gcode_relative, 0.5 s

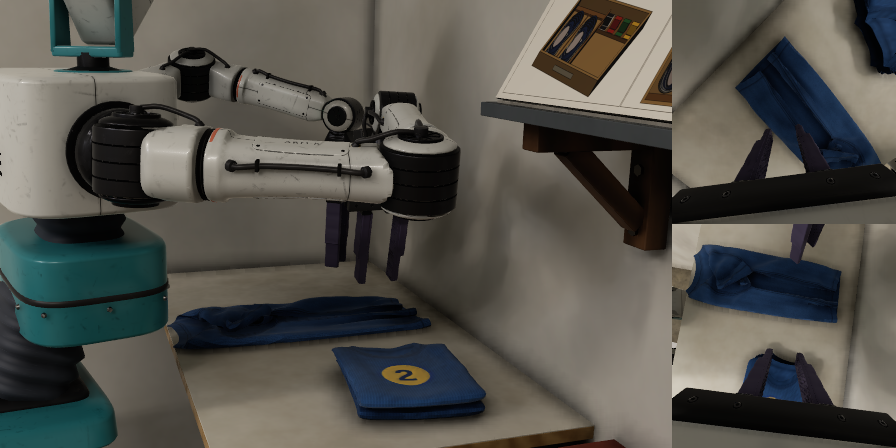R 466 -100 144, 6 24 -97, 98 -21 1, 41. L 526 126 109, -4 1 -100, -71 -71 2, 42. Base. Camera -223 -1137 489, 50 84 -21, 86 -51 2

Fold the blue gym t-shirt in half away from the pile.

T1 G91 G1 X34.7 Y26.3 Z-11.6 A0.7 B0.0 C0.1 S41.4
T2 G91 G1 X36.0 Y-0.3 Z-2.5 A-0.7 B-1.8 C-17.9 S41.9
